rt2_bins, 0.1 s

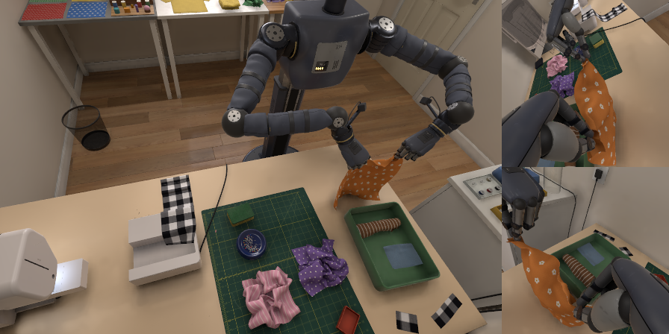R 481 -6 989, -12 33 -94, 93 36 0, 0, tips 15 36 125, 17 50 125, 7 45 63, -10 43 56, -22 42 51. L 490 183 987, -6 -2 -100, -24 97 0, 0, tips 12 -39 125, 16 -52 126, 6 -45 62, -10 -43 56, -22 -42 51. Base. Camera 874 -573 1677, -54 23 -81, 28 96 8

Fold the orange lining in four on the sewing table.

0 130 127 132 126 129 130 255 128 128 128 128 128 128 128 128 128 128 128 128 128 128 128 130 128 132 127 129 132 254 128 128 128 128 128 128 128 128 128 128 128 128 128 128 128 128 128 128
